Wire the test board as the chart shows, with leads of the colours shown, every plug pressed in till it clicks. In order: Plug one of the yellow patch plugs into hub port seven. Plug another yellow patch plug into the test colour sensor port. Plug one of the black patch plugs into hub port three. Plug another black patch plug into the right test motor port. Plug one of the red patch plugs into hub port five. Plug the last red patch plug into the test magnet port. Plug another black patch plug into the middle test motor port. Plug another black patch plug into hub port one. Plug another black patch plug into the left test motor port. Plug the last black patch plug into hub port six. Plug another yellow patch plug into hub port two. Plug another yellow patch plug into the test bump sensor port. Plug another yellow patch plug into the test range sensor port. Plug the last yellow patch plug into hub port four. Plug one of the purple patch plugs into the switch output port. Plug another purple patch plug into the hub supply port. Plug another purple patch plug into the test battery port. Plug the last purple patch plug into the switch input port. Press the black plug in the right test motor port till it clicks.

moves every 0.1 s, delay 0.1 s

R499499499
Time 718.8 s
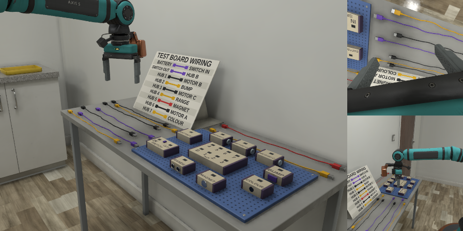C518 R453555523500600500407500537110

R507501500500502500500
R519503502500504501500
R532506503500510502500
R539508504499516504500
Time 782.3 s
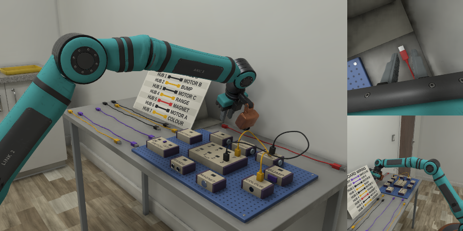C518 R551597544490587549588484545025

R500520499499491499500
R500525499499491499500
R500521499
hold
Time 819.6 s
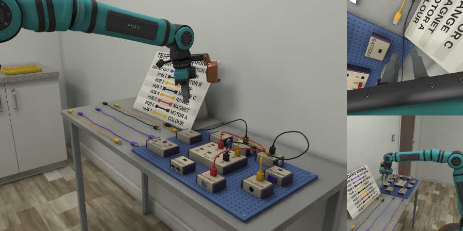C518 R509574528512598515523483596025

R474514527499522515500
R476519525499522515500
R479523523499522514500
R479526521500522514500
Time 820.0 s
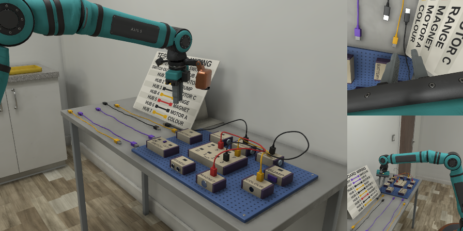C518 R503578536501599513545489589025

R481533520500522513500
R482539518501521512500
R484541516500515509500
R487538513500509506500
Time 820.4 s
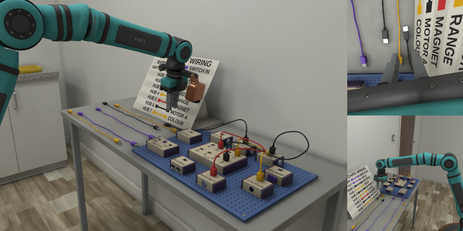C518 R497587543490599514566496575025

R491525508
hold
hold
hold
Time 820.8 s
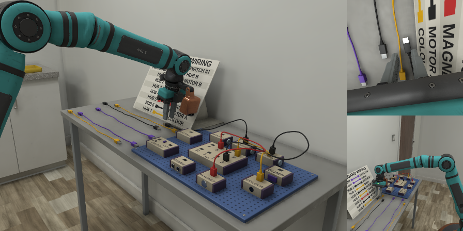C518 R494598546485598515572500570025

hold
R499502502502506501500
R499505503503512502500
R499508504504517502500
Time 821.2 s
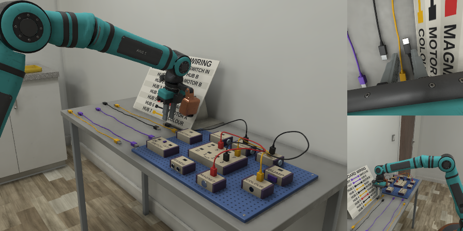C518 R493598546485598516573500568025

R499509504503518502500
R499511503502513502500
R499512501
R499512500501503500500
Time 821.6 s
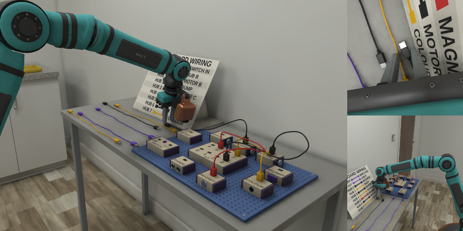C518 R493602548486597521584500554025

R499509500
hold
R499502500500500500500
hold
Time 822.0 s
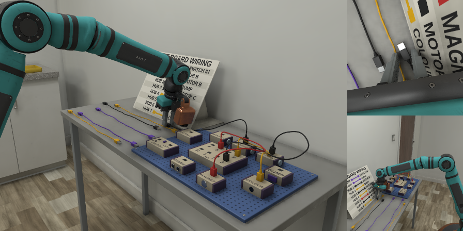C518 R494605548487597522585500553025

R499499499500500500475
hold
hold
hold
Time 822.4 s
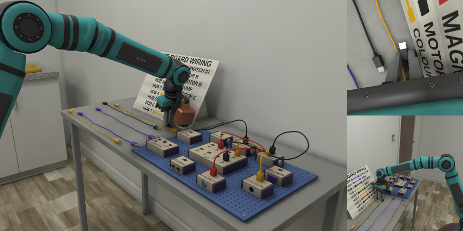C518 R494605548486597522585500553014

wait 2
R499486499
R500473498500498499500
R503459495500492497500
R506453491499486494500
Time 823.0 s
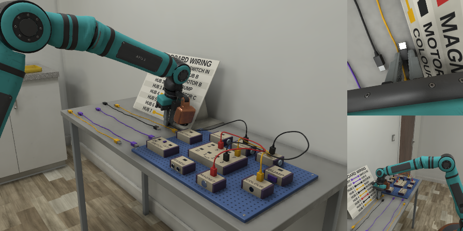C518 R494603547486597522585500553014

R508455490499481491500
R508461490499478490500
R508467491500477489500
R508472490500476489500
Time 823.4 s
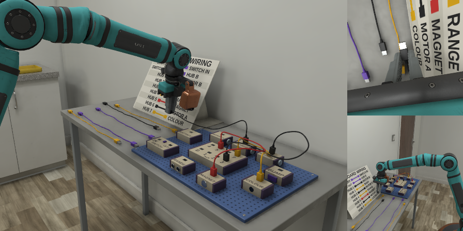C518 R496589545490598519574494567014

R509474488500476488500
R508475486501476488500
R508478484501477488500
R508481482502477489500
